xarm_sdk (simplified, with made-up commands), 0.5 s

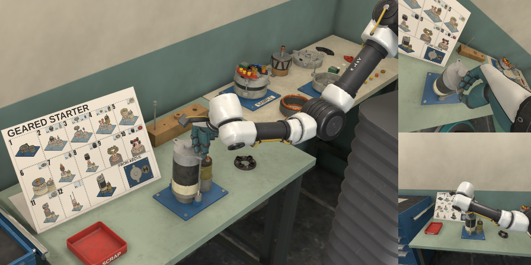R 524 -301 207, 0 0 -100, -18 -98 0, 13, tips 15 33 124, 25 61 125, 6 61 126, -10 43 57, -22 41 52. Base. Camera 1197 760 1107, -44 -71 -56, -86 50 5
arm.set_servo_cartesian([524.3, -301.3, 206.7, 179.8, 0.2, -10.2])
arm.set_gripper_position(112)
arm.move_thumb(14.7, 33.5, 124.2)
arm.move_index(24.5, 60.9, 125.2)
arm.move_middle(6.1, 61.3, 125.7)
arm.move_ring(-10.1, 42.5, 57.0)
arm.move_little(-22.0, 40.8, 51.7)
base.move(0.0, 0.0, 0.0)

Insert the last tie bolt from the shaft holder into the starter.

arm.set_servo_cartesian([524.6, -301.2, 212.4, 179.9, 0.3, -9.9])
arm.set_gripper_position(167)
arm.move_thumb(14.7, 29.6, 124.3)
arm.move_index(23.5, 63.9, 125.2)
arm.move_middle(6.1, 63.9, 125.5)
arm.move_ring(-10.1, 41.1, 63.7)
arm.move_little(-21.1, 39.5, 57.3)
base.move(-0.1, 0.0, 0.0)
